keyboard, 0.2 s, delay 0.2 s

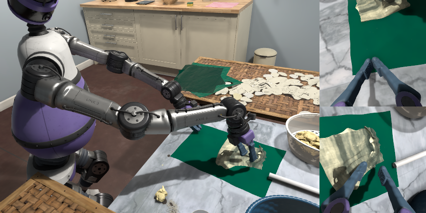R 282 636 668, 35 94 -2, 44 -19 -88, 30. L 126 670 884, 52 79 -34, -55 0 -84, 0. Camera 687, -3 52 85, 100 6 0

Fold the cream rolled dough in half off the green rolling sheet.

R> f9 i1 e3 x3
